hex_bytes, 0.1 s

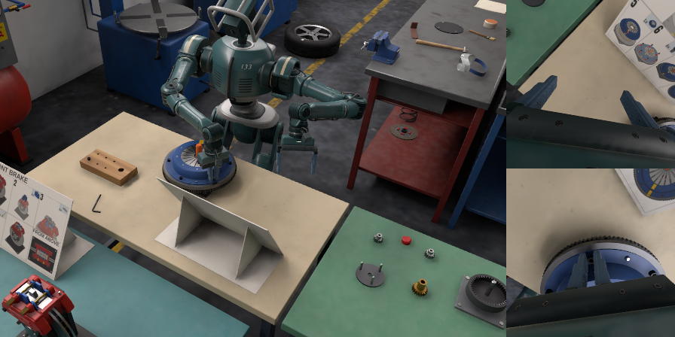R -94 1188 1387, 0 100 -1, -87 0 -49, 12. L 204 1059 1294, 0 91 -42, -100 0 -1, 110. Base. Camera 1277, 3 63 77, 100 -5 0

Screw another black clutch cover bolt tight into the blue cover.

8267C47F47FF7FE80DCC8800800800800800800000800800800
